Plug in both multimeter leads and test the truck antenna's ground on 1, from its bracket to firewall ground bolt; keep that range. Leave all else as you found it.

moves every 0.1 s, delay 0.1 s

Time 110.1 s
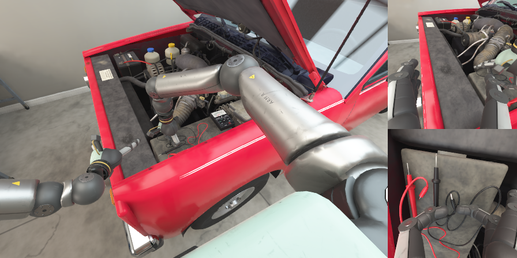C548 R475659371506600494434508574013t500484629i523601630m500514630r477601630e531554344 L428626345489541591599500512126t500576645i523426647m500426647r477426647e377541263 E475548

Rt500502499i500500501m500498499r500500501
Rt500501500i500501500m500499500r500500501
R501499499m500499500
Rt500502499i500498502m500496499r500498501
Rt500499500i500499500m500500501r500500499
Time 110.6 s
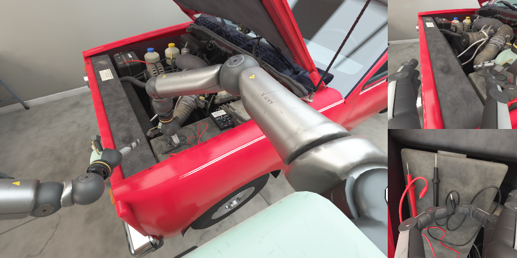C548 R475659371506600494434508574010t500484629i523602630m500512630r477601631e531554344 L428626345489541591599500512126t500576645i523426647m500426647r477426647e377541263 E475548

Rt500502499i500499500m500498499r500501499
Rt500501501i500502498m500501501r500502498
Ri500502498
R501499499501497501500r500504496
R501499499501494502500r500504496
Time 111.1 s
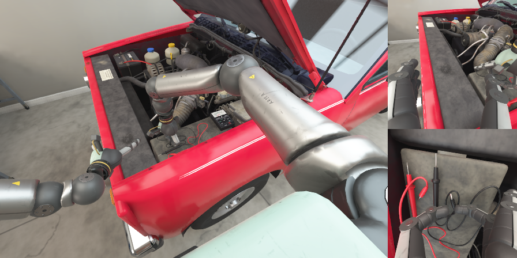C548 R475659371505600494432508573009t500486629i523598633m500512631r477598634e531554345 L428626345489541591599500512126t500576645i523426647m500426647r477426647e377541262 E475548

R501499498502491502500r500507494
R501499498502489502500i500503498
R500499498502487503500r500504496
R500499499502485503500i500504496
R500499499502484503500i500503497
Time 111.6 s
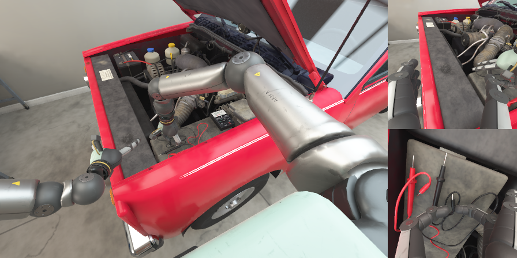C548 R475658371502600498419503559009t500486629i523600632m500512631r477602629e534552345 L428626345489541591599500512126t500576645i523426647m500426647r477426647e377541263 E475548

R500499498502484503500
R500499498502484503500
R500499498502484504500e505493501
R500499499502486503500
R501500499502489502500
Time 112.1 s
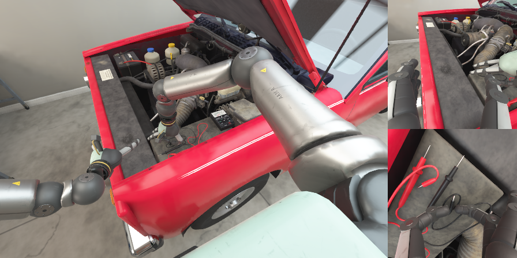C548 R474659370496600501406496532009t500486629i523602629m500512631r477602629e538550346 L428626345489541591599500512126t500576645i523426647m500426647r477426647e377541263 E475548

R500503499501494502500
R501505499
R501504499500500500500
hold
hold
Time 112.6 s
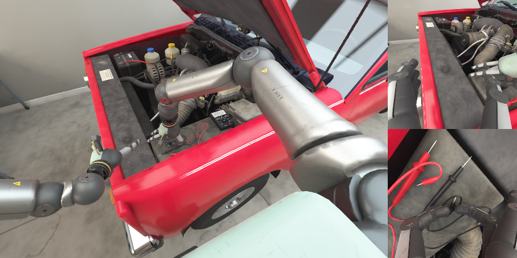C548 R474661370494600502403494525009t500486629i523602629m500512631r477602629e539550346 L428626345489541591599500512126t500576645i523426647m500426647r477426647e377541263 E475548

hold
R500499497
R499499495
R499500496500499500500
R500501498
R500502499
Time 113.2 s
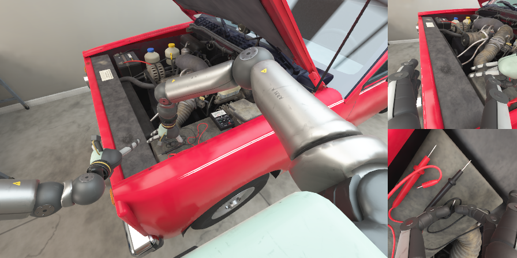C548 R473661369494600502403494524009t500486629i523602629m500512631r477602629e538550346 L428626345489541591599500512126t500576645i523426647m500426647r477426647e377541263 E475548

R501503498
R501504498
R501499499
hold
hold
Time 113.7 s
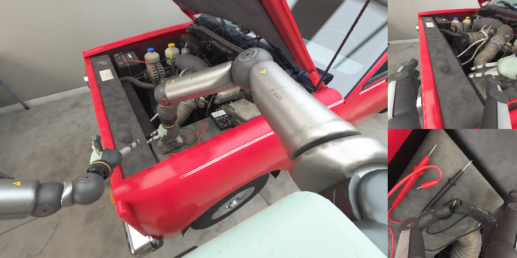C548 R473661369494600502403494524008t500486629i523602629m500512631r477602629e538551346 L428626345489541591599500512126t500576645i523426647m500426647r477426647e377541263 E475548

hold
hold
hold
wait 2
R501500499
R501501499
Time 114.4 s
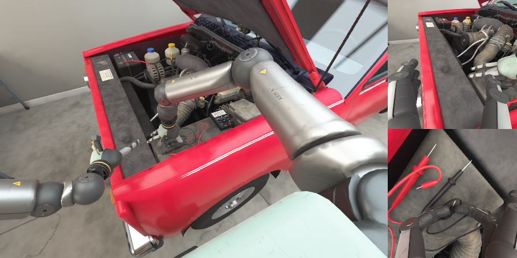C548 R473661369494600502403494524008t500486629i523602629m500512631r477602629e538551346 L428626345489541591599500512126t500576645i523426647m500426647r477426647e377541263 E475548

R501501500
R502500500
R502501501
R502501501
R503500501t500499501
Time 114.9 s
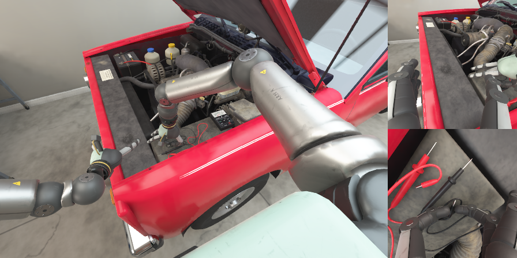C548 R473662370494600502403494524008t500487628i523602629m500512631r477602629e538551346 L428626345489541591599500512126t500576645i523426647m500426647r477426647e377541263 E475548

hold
R502501500t500498501
R501501499
hold
Rt500498502
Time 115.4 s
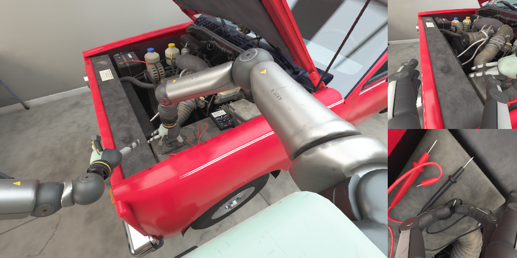C548 R474662370494600502403494524008t500486628i523602629m500512631r477602629e539551346 L428626345489541591599500512126t500576645i523426647m500426647r477426647e377541263 E475548

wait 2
R501499499
R501497499t500498502
R502497500499500498500t500498502
R502498502498501495500
hold
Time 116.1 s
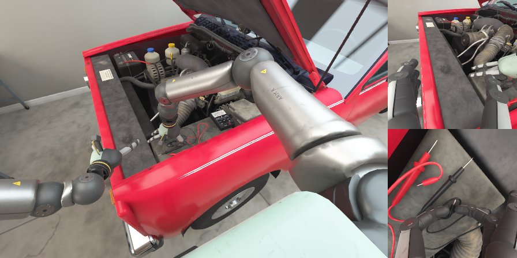C548 R474661370495600501403495524009t500485630i523602629m500512631r477602629e538550346 L428626345489541591599500512126t500576645i523426647m500426647r477426647e377541263 E475548

R500501499t500501499
hold
hold
hold
Rm500501500
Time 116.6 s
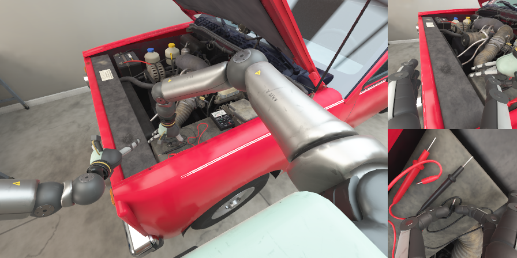C548 R474661371499600500403499525009t500485629i523602629m500512631r477602629e535551345 L428626345489541591599500512126t500576645i523426647m500426647r477426647e377541263 E475548

R500500499
R500501499
R501502499
R501502499
hold
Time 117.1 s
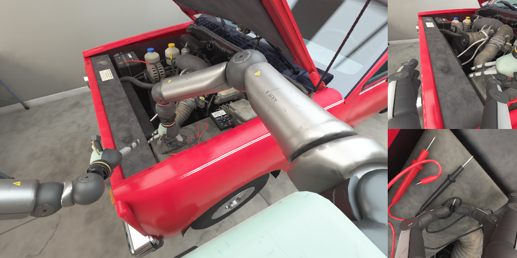C548 R474662371499600500403499525009t500486629i523602629m500512630r477602629e535551346 L428626345489541591599500512126t500576645i523426647m500426647r477426647e377541263 E475548

R501501499500500499500t500503500m500498501
Rt500505500m500496501
R502502499
R502502499t500500499m500500501
Rt500502498i500498502m500497499r500498502
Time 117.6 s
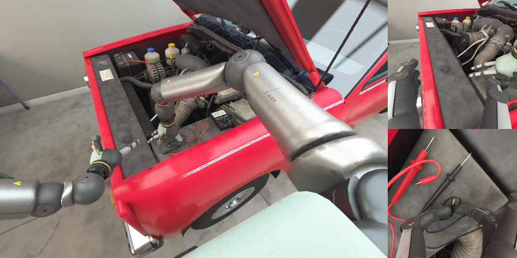C548 R474662371499600500403499525005t500488629i523602629m500511630r477602629e534551345 L428626345489541591599500512126t500576645i523426647m500426647r477426647e377541263 E475548

Rt500504497i500494505m500494497r500495504
R503501499t500504498r500494505
Ri500494505r500494505
Ri500494505r500494505
Ri500494505r500493505
